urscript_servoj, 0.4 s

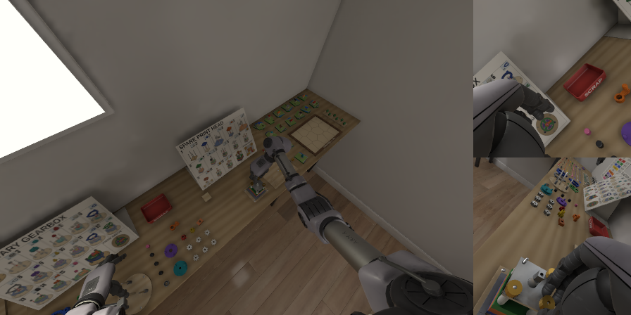R joints 28 16 64 51 -98 -97, 502 -311 106, 0 0 -100, -6 100 0, 13, tips 15 34 125, 22 63 125, 5 61 126, -11 40 66, -27 38 60. L joints -19 19 133 11 -76 13, 369 320 220, 0 0 -100, -100 0 0, 96, tips 15 12 123, 26 -105 124, 5 -106 125, -16 -106 122, -40 -102 103. Torso joints 711. Base. Head -28 58. Camera 221 -32 910, 47 -25 -85, -47 -88 0
servoj([0.4847, 0.2819, 1.1092, 0.8911, -1.7095, -1.6915]) # right
rq_move(220) # right
set_thumb([0.015, 0.034, 0.125]) # right
set_index([0.022, 0.063, 0.125]) # right
set_middle([0.005, 0.061, 0.126]) # right
set_ring([-0.011, 0.040, 0.066]) # right
set_little([-0.027, 0.038, 0.060]) # right
servoj([-0.3316, 0.3346, 2.3270, 0.1903, -1.3276, 0.2343]) # left
rq_move(0) # left
set_thumb([0.015, 0.012, 0.123]) # left
set_index([0.026, -0.105, 0.124]) # left
set_middle([0.005, -0.106, 0.125]) # left
set_ring([-0.016, -0.106, 0.122]) # left
set_little([-0.040, -0.102, 0.103]) # left
set_torso([0.711])
set_base([0.000, 0.000, 0.0000])
set_head([-0.4879, 1.0125])

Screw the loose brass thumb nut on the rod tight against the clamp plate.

rq_move(255) # right
set_thumb([0.016, 0.044, 0.121]) # right
set_index([0.022, 0.058, 0.124]) # right
set_middle([0.005, 0.055, 0.123]) # right
set_ring([-0.011, 0.040, 0.063]) # right
set_little([-0.027, 0.038, 0.056]) # right
